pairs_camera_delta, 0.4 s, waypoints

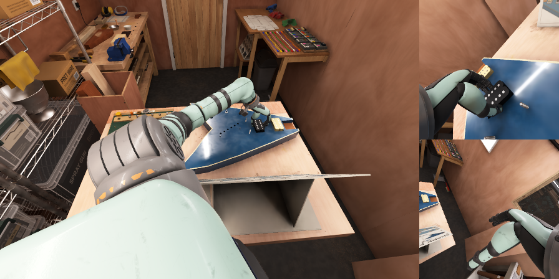R 285 -75 104, 0 66 75, 87 -38 33, 81, tips 13 -10 103, 18 89 104, 3 90 105. L 217 -66 784, 0 66 75, -100 4 -3, 33, tips 13 -15 104, 20 -61 105, 5 -61 105. Base. Head 60 49. Camera 604, 0 -66 -75

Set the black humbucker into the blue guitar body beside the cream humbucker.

R: position x=+0 y=+0 z=+0 | L: position x=-1 y=-11 z=-12 rotation rx=+0.0 ry=+0.0 rz=+0.1 grip=+7 thumb thumb_x=+0 thumb_y=+4 thumb_z=+0 index index_x=+0 index_y=-4 index_z=+0 middle middle_x=+0 middle_y=-4 middle_z=+0 | base forward=+0 left=+0 turn_left=+0.0 | head pan=-0.1 tilt=-0.1
